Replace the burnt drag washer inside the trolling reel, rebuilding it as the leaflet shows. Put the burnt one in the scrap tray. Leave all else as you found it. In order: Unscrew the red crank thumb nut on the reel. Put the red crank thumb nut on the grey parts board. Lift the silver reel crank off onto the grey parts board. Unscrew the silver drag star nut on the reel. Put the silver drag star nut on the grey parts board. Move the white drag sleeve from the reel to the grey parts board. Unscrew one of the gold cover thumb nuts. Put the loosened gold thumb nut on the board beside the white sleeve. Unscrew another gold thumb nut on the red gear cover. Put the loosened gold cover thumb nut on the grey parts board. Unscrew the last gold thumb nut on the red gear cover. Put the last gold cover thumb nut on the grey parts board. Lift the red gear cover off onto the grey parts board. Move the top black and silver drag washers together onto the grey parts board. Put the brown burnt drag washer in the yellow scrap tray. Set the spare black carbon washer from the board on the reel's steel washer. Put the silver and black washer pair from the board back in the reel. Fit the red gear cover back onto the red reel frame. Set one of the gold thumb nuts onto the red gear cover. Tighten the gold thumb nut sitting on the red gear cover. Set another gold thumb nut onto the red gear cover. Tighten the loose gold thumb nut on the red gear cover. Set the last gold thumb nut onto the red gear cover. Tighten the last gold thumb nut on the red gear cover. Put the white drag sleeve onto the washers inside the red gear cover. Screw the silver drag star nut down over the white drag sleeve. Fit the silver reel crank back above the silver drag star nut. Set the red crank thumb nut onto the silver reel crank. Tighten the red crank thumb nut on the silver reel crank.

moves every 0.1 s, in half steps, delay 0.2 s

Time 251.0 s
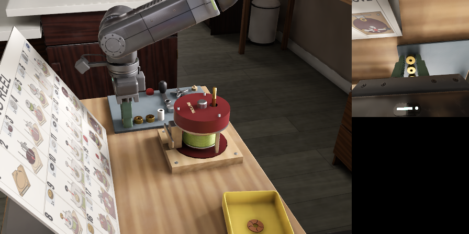C532 R472626445500600500475500597018e548517428

hold
R501490501
R501472501
R506444500499476501500
R510418495500430500500
R521402489500396500500
R533400478500384500500
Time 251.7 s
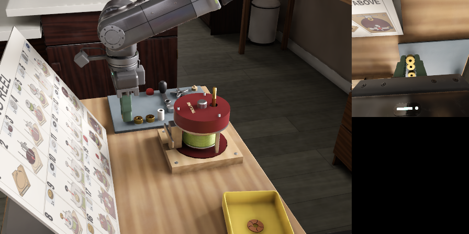C532 R472620445500600500469500595018e550513428

R551410470500380500500
R567428458500380500500
R581450449500380500500
R589470446500380500500
R592484443500380500500
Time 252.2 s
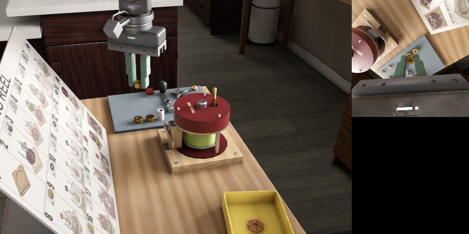C532 R482597439500600500402500521018e564494425

R595492443500380500500
R595496443501380499500
R595498443500380497500
R585500447499390499500
R571500457499410499500
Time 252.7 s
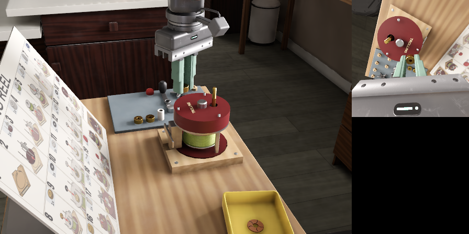C532 R509592422500600500447500415018e584476417

R548498471500440500500
R522498487500472500500
hold
hold
hold
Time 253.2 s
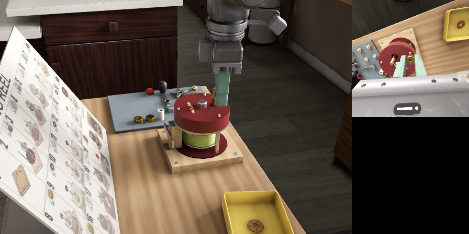C532 R522592414500600500502500400018e591472414

hold
R501522501
R501544501
R501538501
R501516501
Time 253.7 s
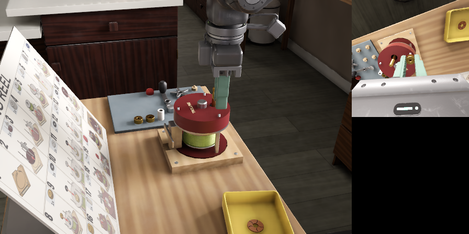C532 R522597414501600500502500400018e588474413

R501506501
R503506503
hold
hold
hold
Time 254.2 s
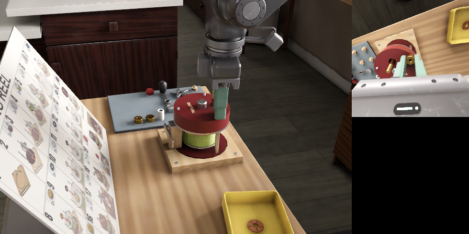C532 R522600414500600500502500400018e587475413

R501500501
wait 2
R501500501500550500500
R501500501500600500500
R501500501500620500500
R503500503500620500500
R503500503500622500500
R503500503500622500500
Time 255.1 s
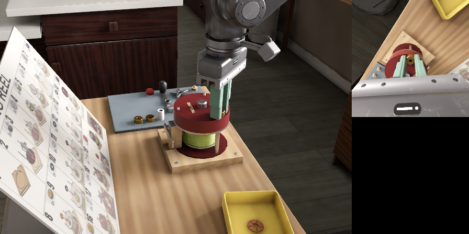C532 R522600414500600500438500422018e587475413

R503500503500622500500
R504500501500622500500
R504500501500622500500
R504500501500622500500
R504500501500622500500
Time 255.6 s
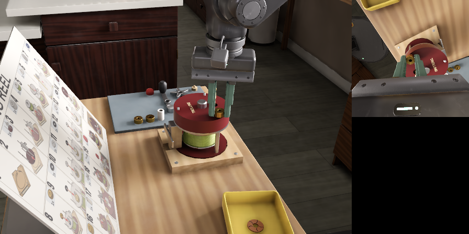C532 R522600414500600500406500533018e587475413

R504500501500622500500
R504500501500622500500
R503500500500620500500
R503500500500620500500
R503500500500622500500
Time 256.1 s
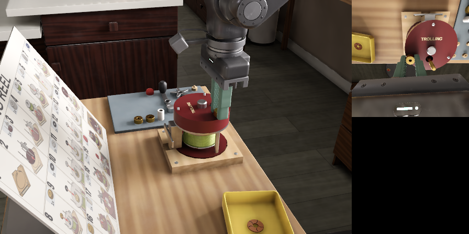C532 R522600414500600500489500599018e587475413

R503500500500622500500
R503500500500622500500
R503500500500622500500
R503500500500622500500
R503500500500622500500
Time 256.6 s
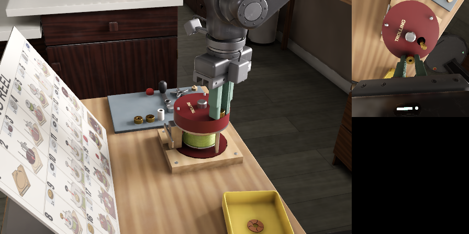C532 R522600414500600500578500562018e587475413

R501500501500622500500
R501500501500622500500
R501500501500622500500
R501500501500622500500
R501500501500614500500
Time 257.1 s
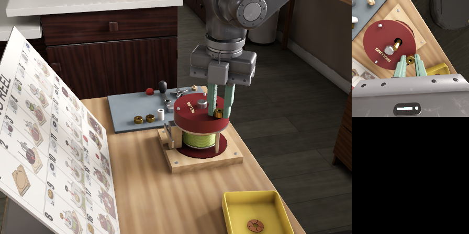C532 R522600414500600500590500456018e587475413

R503500500500572500500
hold
R503500500500504500500
hold
hold
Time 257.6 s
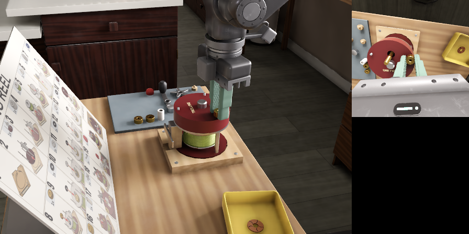C532 R522600414500600500544500410018e587475413

R501500501500500500510
R501500501500500500508
hold
hold
R503498500500490500500
R503498500500450500500
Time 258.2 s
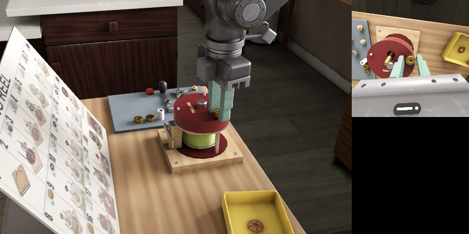C532 R522600414501600500544500410026e587475413

R503498500499406501500
R503498503499384501500
R503498503500378500500
R501498501500378500500
R503498500500378500500
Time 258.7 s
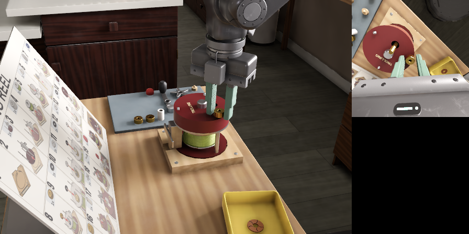C532 R522600414500600500595500470026e587475413

R501498501500378500500
R501498501500378500500
R501498501500380500500
R503498500500380500500
R503498500500378500500
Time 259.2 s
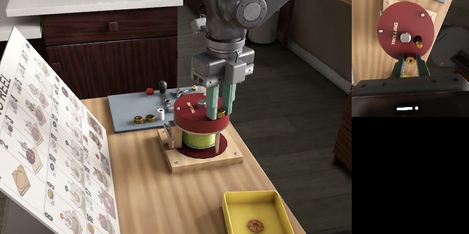C532 R522600414500600500569500573026e587475413

R503498500500378500500
R501498501500378500500
R501498501500378500500
R503498503500378500500
R504498501500378500500
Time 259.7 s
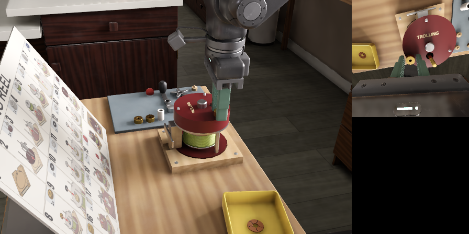C532 R522600414500600500464500593026e587475413

R503498500500378500500
R503498500500378500500
R503500500500380500500
R501500501500380500500
R501498501499378501500
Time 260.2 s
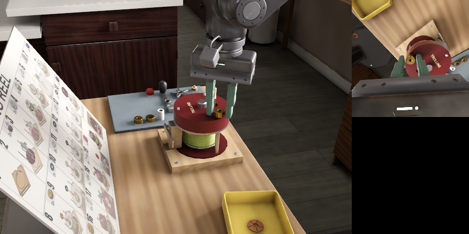C532 R522600414500600500402500519026e587475413

R501498501499378501500
R503498500500378500500
R503498500500378500500
R503498500500378500500
R503498503500388500500
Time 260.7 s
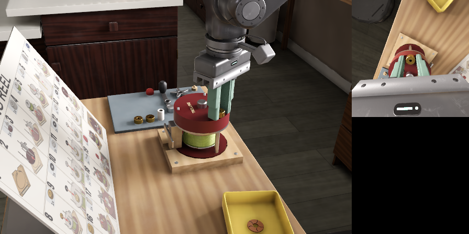C532 R522600414501600500450500414026e587475413

R501498501500428500500
R501498501
R503498500499496501500
hold
hold
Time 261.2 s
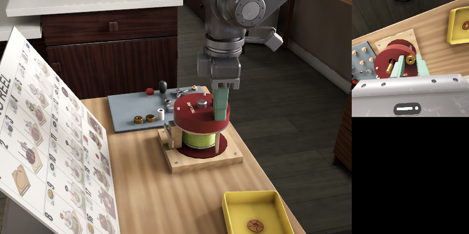C532 R522600414501600500502500400026e587475413

R501500501500500500474
hold
hold
hold
hold
hold
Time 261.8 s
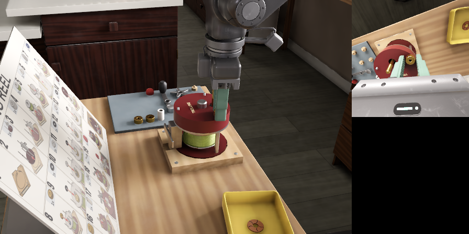C532 R522600414500600500502500400020e587475413

R503498500500508500500
R503498500500550500500
R503498500500596500500
R503498500500618500500
R501498501500620500500
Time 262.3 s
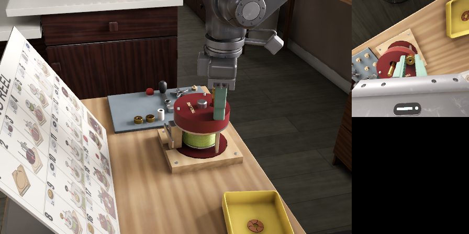C532 R522600414500600500467500406020e587475413

R501498501500620500500
R501498501500622500500
R503498500500622500500
R503498500500622500500
R503498500500622500500
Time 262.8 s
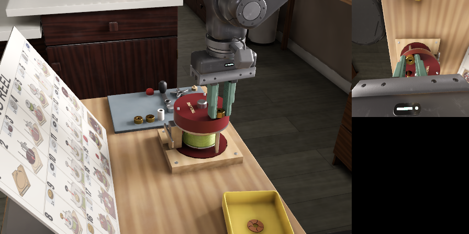C532 R522600414500600500403500478020e587475413

R501498501500622500500
R501498501500622500500
R501498501500622500500
R501498501500622500500
R503498500500622500500
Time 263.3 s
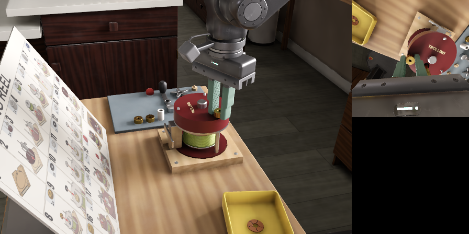C532 R522600414500600500447500585020e587475413

R503498500500622500500
R504498501500620500500
R503498503500620500500
R503498503500622500500
R501498501500622500500
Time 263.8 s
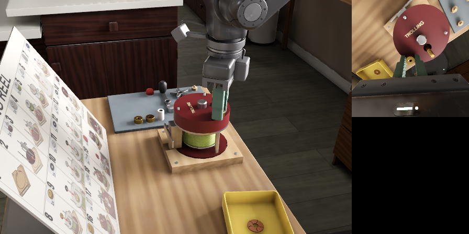C532 R522600414500600500543500590020e587475413

R503498500500622500500
R503498500500622500500
R503498500500622500500
R501498501500622500500
R501498501500622500500
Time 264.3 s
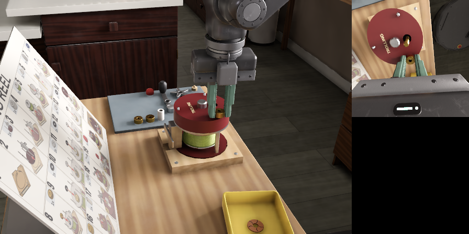C532 R522600414500600500600500500020e587475413

R501498501500622500500
R503498500500614500500
R503498500500572500500
hold
R501498501500504500500
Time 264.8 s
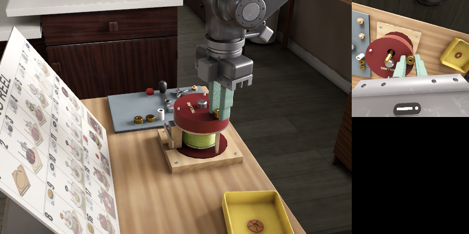C532 R522600414501600500546500411020e587475413

hold
R501498501500500500510
R503498500500500500506
hold
hold
R503498503500492500500
